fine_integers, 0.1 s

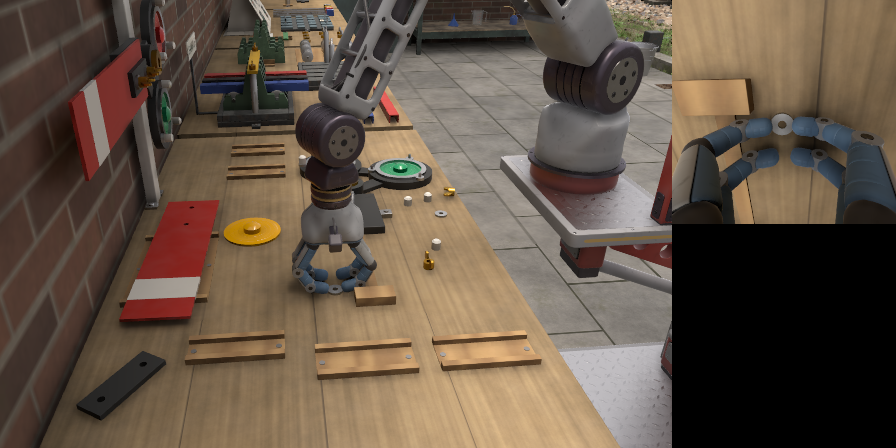R 770 230 -3, -1 0 -100, 100 0 -1, 18, tips 18 -19 130, 18 16 130, -18 14 130, -18 -13 130. Base. Camera 833 1011 522, -8 -88 -47, -100 9 -1
76988,22953,-287,-22155,-22170,49,1847,1838,-1852,12997,1842,1596,13015,-1842,1430,12972,-1842,-1344,12952,0,0,0

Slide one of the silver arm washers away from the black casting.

76976,22955,-312,-22152,-22175,63,226,1838,-1486,12859,1842,967,12765,-1842,949,12746,-1842,-886,12729,-5,-4,0
